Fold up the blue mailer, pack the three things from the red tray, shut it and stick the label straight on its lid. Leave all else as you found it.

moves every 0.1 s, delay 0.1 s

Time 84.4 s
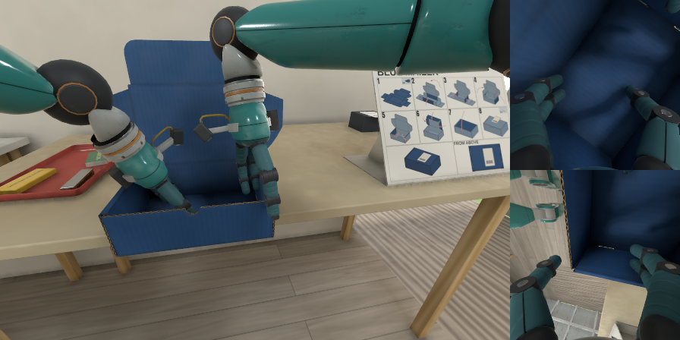C526 R500544322517596476470528591103t500441646i512558647m488562646e553485297 L460557333528590533568505427089t500553646i512446647m488448646e397478263 E489526

Rm500499500 Lt500494501m500501502
Rm500498500 Lt500495501m500500502
R503500504501503499500
Rm500497501
Rm500496501 Lt500496500
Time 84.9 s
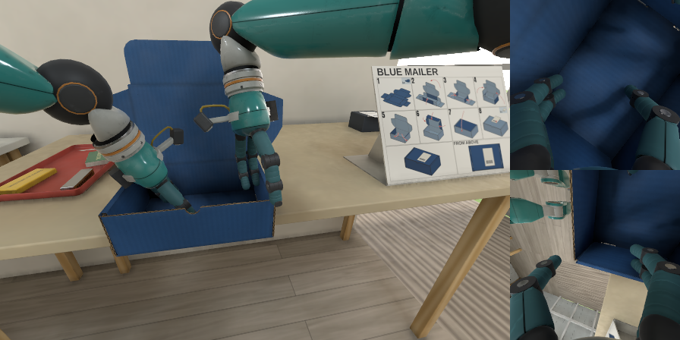C526 R500543323517595473470531590103t500440646i512558647m488562646e552484298 L460557333528590533568506427089t500553646i512446647m488448647e397478264 E489526

Rt500502500i500498500m500494501 Lm500499501
R503500506501502498500t500511500i500489500m500486501 Lt500496500
R503500508500501498500e495493501
R502499509499500498500t500509500i500489500m500487501e493491501 Lt500497500
R502499509499501498500i500489500m500487500e492492501 Lm500498501
R502500509499501498500t500503500i500496500m500488500
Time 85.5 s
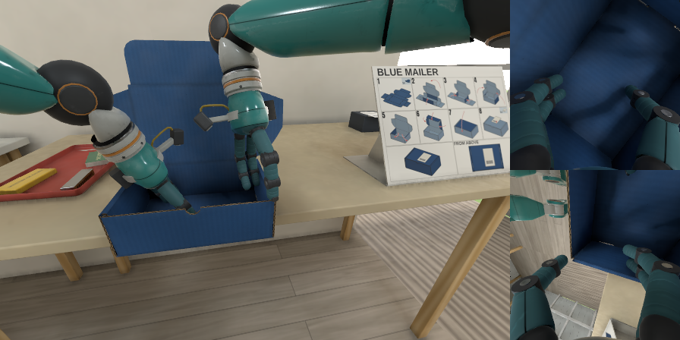C526 R500543325519594471468534589081t500452646i512545647m488554647e548481298 L460557333528590533569506427089t500553645i512446647m488448646e397478263 E489526

R502499510499500497500t500504500i500495500m500489500 Lt500497501
R503499510499500497500t500506500i500497500m500488500 Lm500497502
R503500510499500498500t500498500i500498500m500499500 Lt500498501
R503500510500501498500t500508500i500489499m500491500
R502500511500501497500t500522497i500479497m500481498 Lm500496501
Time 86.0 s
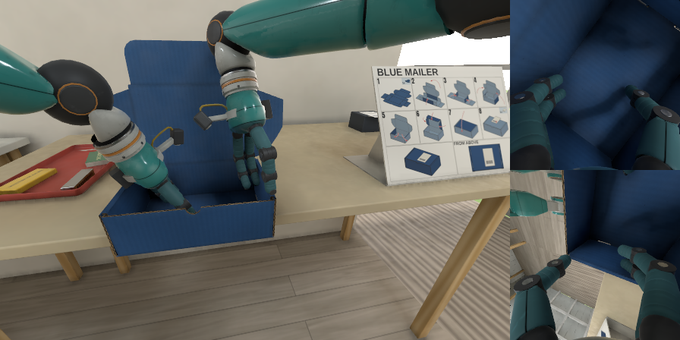C526 R499543327521592468465538586071t500455646i512539647m488546647e542480297 L460557334527590533569506427089t500553646i512446647m488448647e397478264 E489526

R502500512499500497500t500535492i500472494m500471495
R503500511499500497500t500497500i500507500m500496499 Lt500499500
R504500510500500497500i500516502 Lm500495500
R504501510500500497500
R504505509501501498500m500504500
